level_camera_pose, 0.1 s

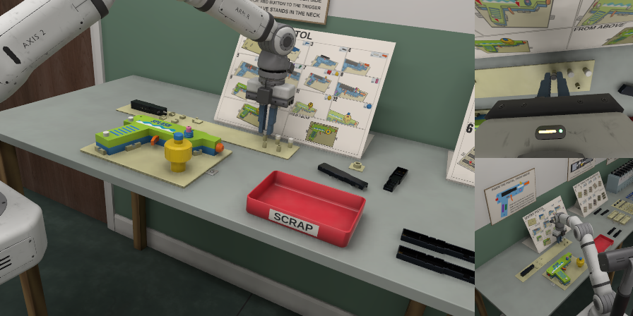R 101 367 927, 0 100 0, 88 0 -47, 12. Base. Camera 397, 3 44 90, 100 -8 0
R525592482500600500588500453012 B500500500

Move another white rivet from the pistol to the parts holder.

R525593482500600500588500453027
